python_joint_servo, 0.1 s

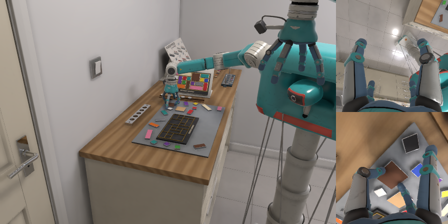R joints -39 61 35 70 -107 79 14, 63 -776 26, -1 0 -100, -49 87 0, 42, tips 0 -28 122, 86 0 117, 0 27 122, -89 0 115. L joints 123 29 -80 52 -60 109 -37, 480 58 501, 0 0 -100, 0 -100 0, 126, tips 0 73 123, 73 0 123, 0 -73 123, -73 0 123. Torso joints 547. Base. Camera 1136 318 695, -63 -65 -43, -73 69 2
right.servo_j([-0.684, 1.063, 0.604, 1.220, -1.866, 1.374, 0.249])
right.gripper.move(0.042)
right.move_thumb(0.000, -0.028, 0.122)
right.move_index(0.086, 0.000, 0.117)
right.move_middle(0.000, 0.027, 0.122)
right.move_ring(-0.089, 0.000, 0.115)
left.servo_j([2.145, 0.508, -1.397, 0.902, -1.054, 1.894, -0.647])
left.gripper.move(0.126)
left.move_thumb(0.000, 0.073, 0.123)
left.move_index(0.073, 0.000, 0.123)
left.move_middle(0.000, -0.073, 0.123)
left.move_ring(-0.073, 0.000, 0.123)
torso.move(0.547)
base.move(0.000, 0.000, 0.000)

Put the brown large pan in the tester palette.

right.servo_j([-0.685, 1.064, 0.605, 1.220, -1.865, 1.375, 0.249])
right.gripper.move(0.027)
right.move_thumb(0.000, -0.022, 0.121)
right.move_middle(0.000, 0.018, 0.119)
right.move_ring(-0.083, 0.000, 0.119)
left.servo_j([2.145, 0.507, -1.397, 0.900, -1.055, 1.895, -0.648])
